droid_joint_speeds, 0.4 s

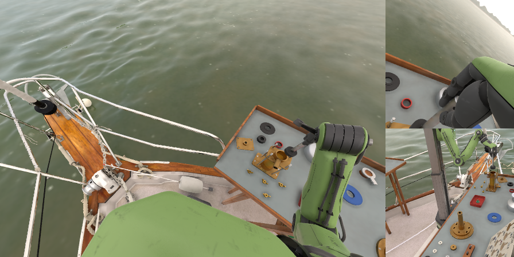R joints 19 27 130 -111 36, 492 -316 330, 13 -9 -99, 80 -58 16, 7, tips 15 33 124, 24 52 126, 7 58 125, -11 42 56. Torso joints 920. Base. Camera 117 25 772, 52 19 -83, 34 -94 0

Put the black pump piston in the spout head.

[-0.09, -0.05, -0.04, 0.16, -0.06, 1.00, 0.000, 0.000, 0.000, 0.000, 0.000, 0.000, 0.000, 0.000, 0.000, 0.000, 0.000, 0.000, 0.000, 0.000, 0.000, 0.000]
